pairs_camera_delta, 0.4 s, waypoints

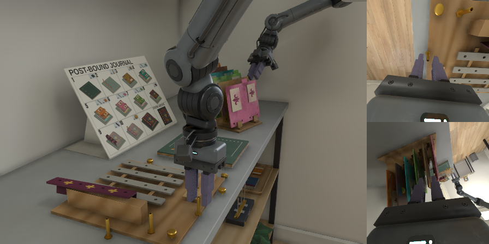R 292 -193 1379, -42 80 -43, 71 0 -70, 19. L 33 156 691, 0 96 30, -85 -15 50, 24. Base. Camera 1220, -1 -96 -29

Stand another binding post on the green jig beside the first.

R: position x=+0 y=+0 z=-1 rotation rx=+0.1 ry=+0.0 rz=+0.0 | L: position x=+0 y=+6 z=+2 rotation rx=+0.0 ry=+0.0 rz=+0.1 | base forward=+0 left=+0 turn_left=+0.0
